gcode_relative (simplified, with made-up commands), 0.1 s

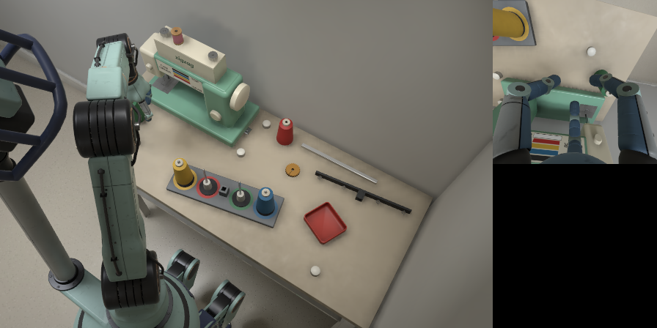R 355 330 174, 0 -1 -100, 30 95 -1, 52, tips 0 -34 147, 30 17 147, -29 16 147. Base. Camera -53 -358 1230, 36 28 -89, 56 -83 -3

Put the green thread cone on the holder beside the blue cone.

G91 G1 X6.6 Y20.3 Z-5.0 A0.0 B0.0 C0.0 S51.4
